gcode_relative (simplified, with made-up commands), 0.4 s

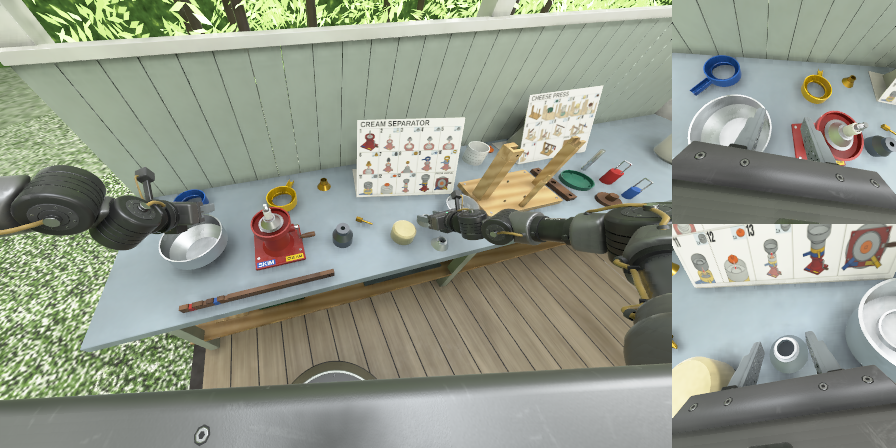R 665 -379 798, 73 22 -65, 28 -96 0, 59. L 545 341 1009, 77 -3 -64, -4 -100 0, 50. Base. Camera 126 -3 1447, 62 -3 -78, -4 -100 0

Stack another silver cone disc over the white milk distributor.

T1 G91 G1 X-0.8 Y-0.9 Z-0.5 A0.0 B0.0 C0.0 S18.6
